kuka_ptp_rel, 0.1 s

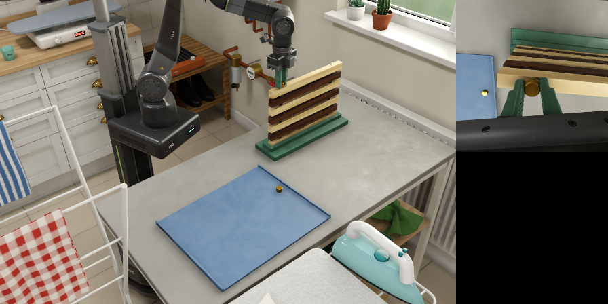R joints -31 28 80 0 73 38, 510 191 295, 0 0 -100, 13 99 0, 21. Torso joints 509. Base. Camera 1261 -1156 1146, -48 64 -60, 82 57 -4

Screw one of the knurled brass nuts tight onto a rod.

PTP_REL {A1 0.02, A2 0.06, A3 -0.08, A4 0.01, A5 0.01, A6 11.99}
GRIP(15.4)
